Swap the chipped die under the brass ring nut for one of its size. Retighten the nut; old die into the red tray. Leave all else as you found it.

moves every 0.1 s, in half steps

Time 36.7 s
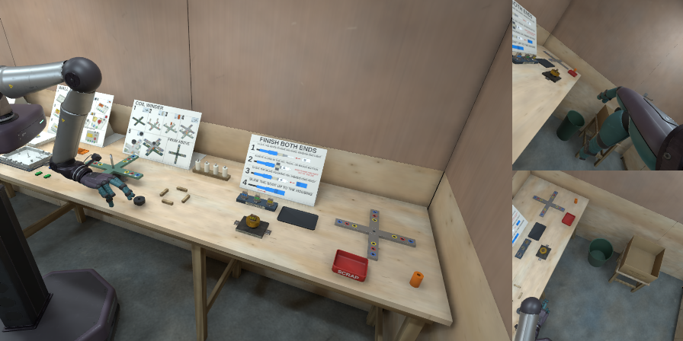C530 R392657465555581480577442473096t515488623i523606624m506606625r490540567l478539560e378553471

B507481515
B510476519
B512471523
R499500498 B514466527
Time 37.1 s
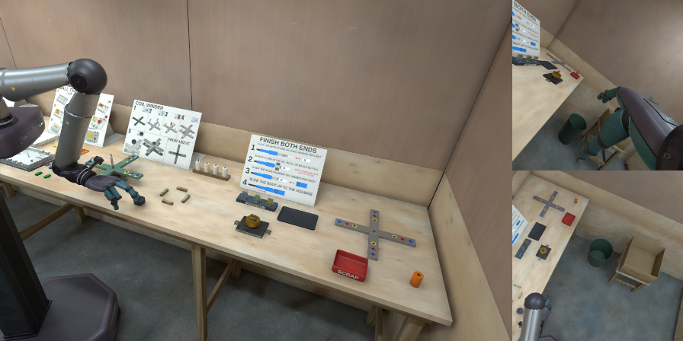C530 R399657462556581484578442478096t515488623i523606624m506606625r490540567l478539560e384553467

B516461531
B519456535
B521452539
B523448542
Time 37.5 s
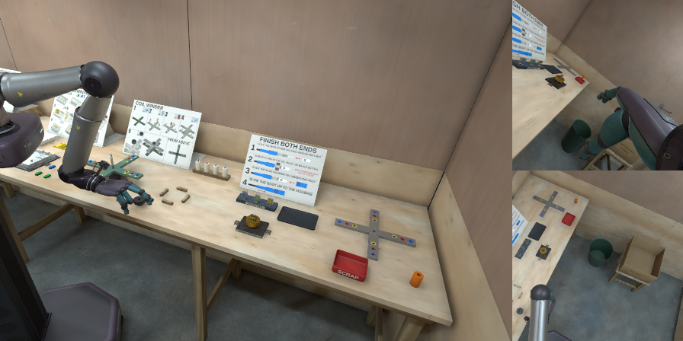C530 R411658457557581490580442486096t515488623i523606624m506606625r490540567l478539560e395553462

B524444545
B526441547
B527438550
B529435552
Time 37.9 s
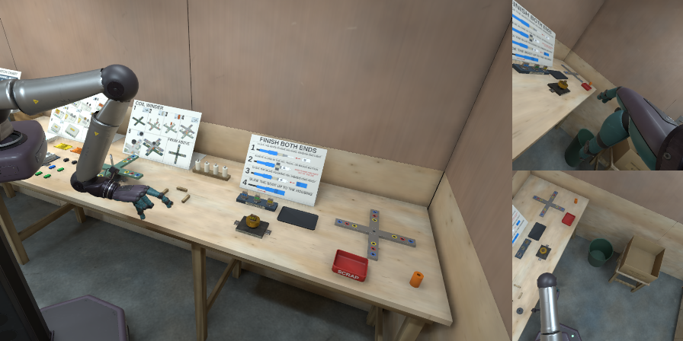C530 R428658454558581497581442497096t515488623i523606624m506606625r490540567l478539560e411553456

B530433554
B531431555
B531430556
B531429557
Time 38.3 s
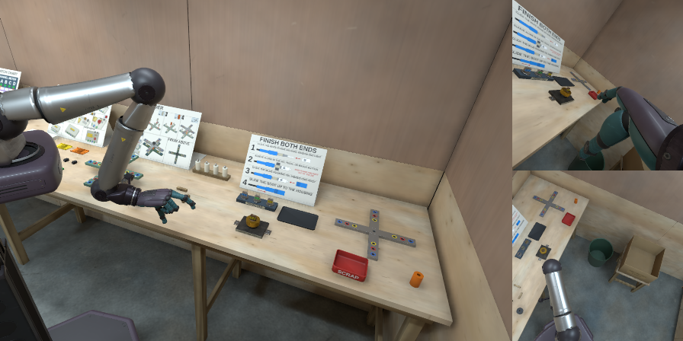C530 R448658452558581507581442510096t515488623i523606624m506606625r490540567l478539560e430553452

B532429557
B532429558
B532429557
B532430557
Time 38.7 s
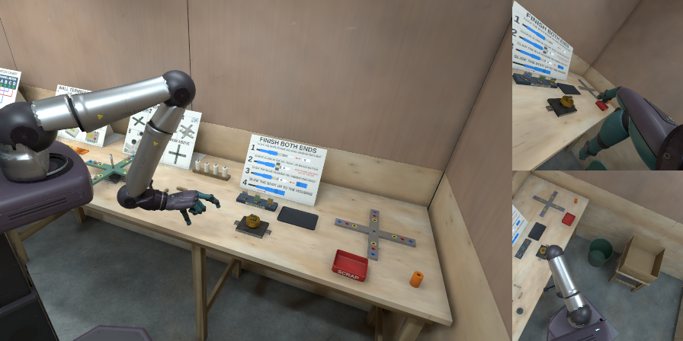C530 R468658454556581516578442523096t515488623i523606624m506606625r490540567l478539560e451553451

B531431555
B530433554
B529435552
B528437551
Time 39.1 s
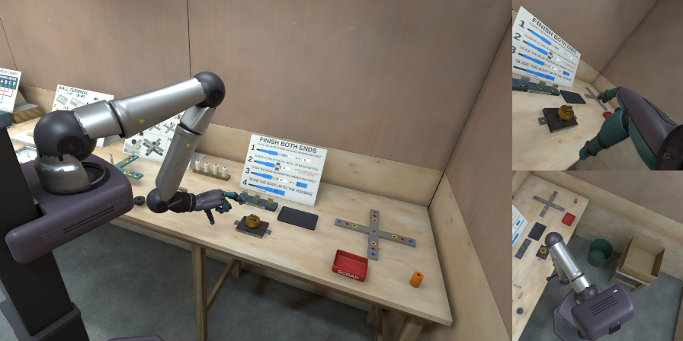C530 R487658459553581525574442535096t515488623i523606624m506606625r490540567l478539560e470553453

B526440548
B524444546
B523448542
B521451539
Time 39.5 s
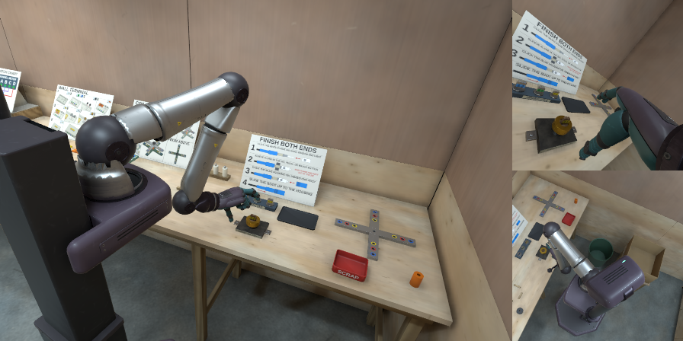C530 R501658465549581531568442544096t515488623i523606624m506606625r490540567l478539560e486553458

B519455536
B517460533
B515465528
B513469524
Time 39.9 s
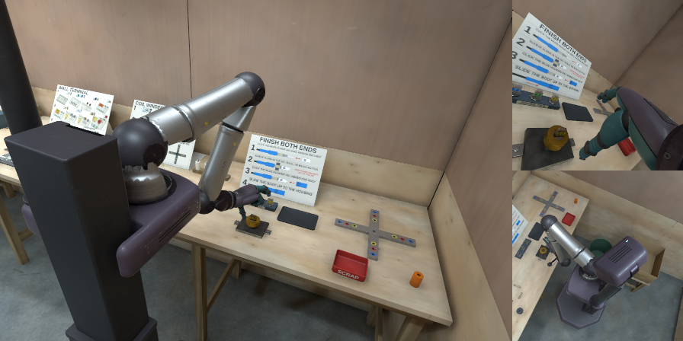C530 R511658470546581535564442550096t515488623i523606624m506606625r490540567l478539560e497554462

B510475520
B508480516
B505486511
B503491506
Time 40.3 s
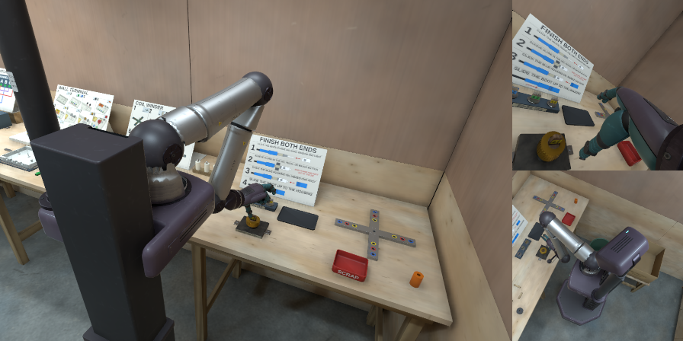C530 R515658473544581537562442553096t515488623i523606624m506606625r490540567l478539560e503554464

hold
hold
hold
R498502501501506502500t500508501i500489501m500492500
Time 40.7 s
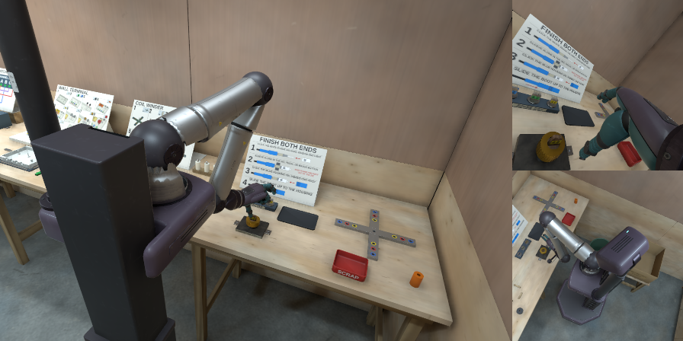C530 R515658473545581537562442553096t515488623i523605624m506606625r490540567l478539560e503554465

R498504501501514506500t500512501i500485501m500488500
R496508506501528513500t500513501i501487500m500488500
R493512510502542519500t500505500i501496500m500490500
R491518513504554523500t500505500i500498500m500495500
